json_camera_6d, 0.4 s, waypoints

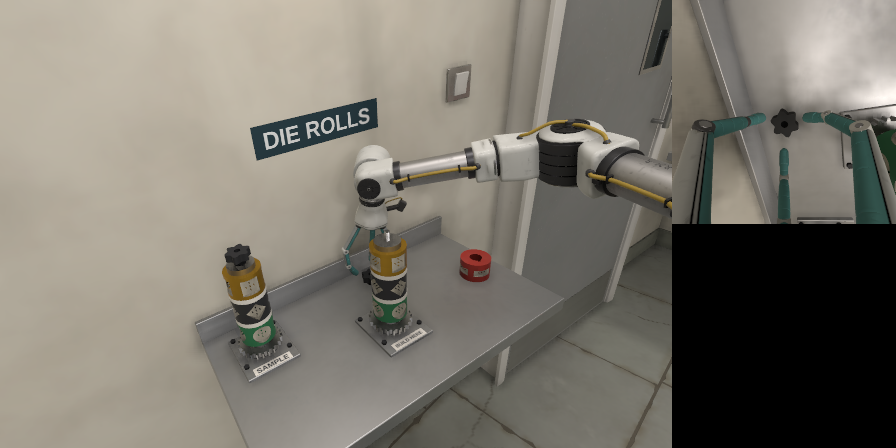R 89 113 1012, 3 82 57, -15 57 -81, 65, tips 0 -38 200, 34 20 199, -34 20 199. Base. Camera 1444, -10 -87 -48
{"arm": {"position": [0.089, 0.113, 1.012], "rotation": [0.988, 0.060, -0.142, -0.151, 0.565, -0.811], "gripper": 0.065, "thumb": [0.000, -0.038, 0.200], "index": [0.034, 0.020, 0.199], "middle": [-0.034, 0.020, 0.199]}, "base": [0.000, 0.000, 0.000]}

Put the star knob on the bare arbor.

{"arm": {"position": [0.092, 0.135, 1.024], "rotation": [0.988, 0.060, -0.142, -0.150, 0.565, -0.811], "gripper": 0.051, "thumb": [0.000, -0.030, 0.200], "index": [0.027, 0.016, 0.199], "middle": [-0.029, 0.017, 0.199]}, "base": [0.000, 0.000, 0.000]}
